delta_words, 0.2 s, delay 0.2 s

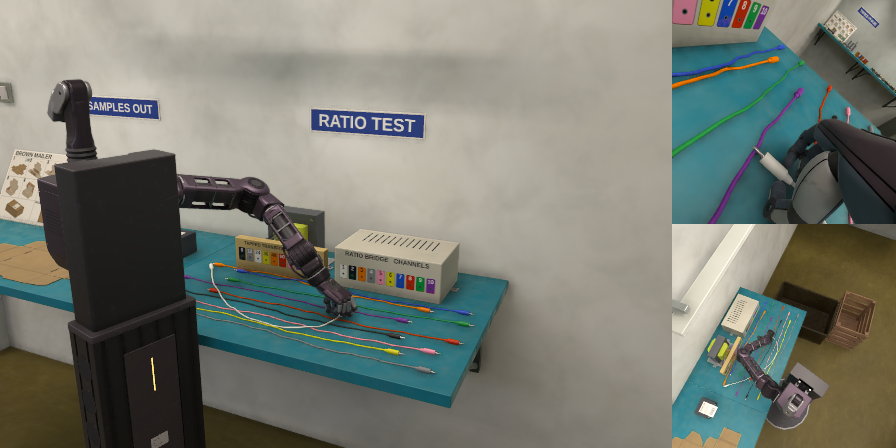R 13 724 1481, 3 100 6, 93 0 -37, 9, tips 15 24 91, 15 54 91, 6 37 57, -8 35 49, -18 34 45. Base. Camera 724, 0 30 95, 100 0 0

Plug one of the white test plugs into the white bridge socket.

R left 3 up 23 near 5 tipaway 5 tipright 2 open 1t500500500i500500500m500500504r500499504l500499503 B500500500
